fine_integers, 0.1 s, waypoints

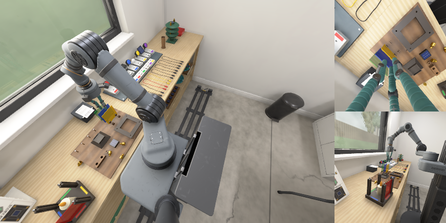R 542 -118 177, 0 0 -100, -100 -1 0, 20. Base. Camera -31 107 839, 23 -48 -85, -90 -43 0
54158,-11850,17744,22280,-22109,26,2044,0,0,0

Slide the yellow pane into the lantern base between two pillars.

54154,-11786,17496,22165,-22281,47,2046,9,51,4
